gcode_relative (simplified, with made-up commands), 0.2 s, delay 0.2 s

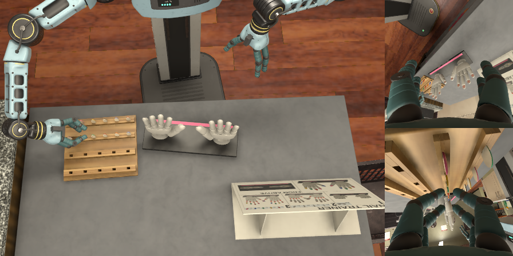R 435 -407 81, -5 75 -66, -98 8 17, 14, tips 18 -15 131, 19 15 131, -19 15 131, -19 -15 131. L 343 173 276, 15 -21 -97, 81 58 0, 112, tips 18 66 131, 19 -66 131, -19 -66 131, -19 66 131. Base. Camera 994 -103 1445, -35 6 -93, 16 99 0

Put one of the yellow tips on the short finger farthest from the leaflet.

G4 P0
